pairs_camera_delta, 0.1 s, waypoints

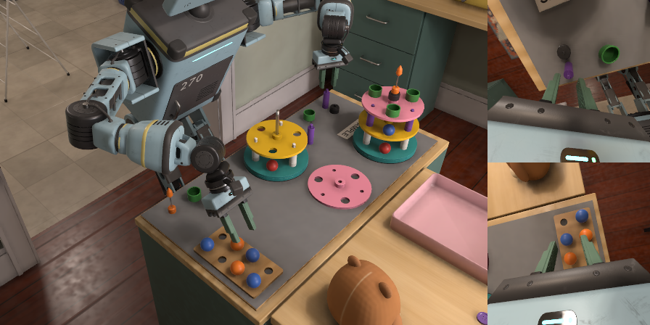R -2 165 1209, 38 88 28, -69 47 -55, 45. L 288 -271 1730, 2 76 65, -96 19 -20, 32. Base. Camera 1022, -1 -76 -65

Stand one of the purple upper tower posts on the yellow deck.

R: position x=+8 y=+76 z=-19 rotation rx=+0.7 ry=-1.0 rz=+0.3 | L: position x=+1 y=+0 z=+1 rotation rx=-0.3 ry=+0.1 rz=+0.1 | base forward=+0 left=+0 turn_left=+0.0
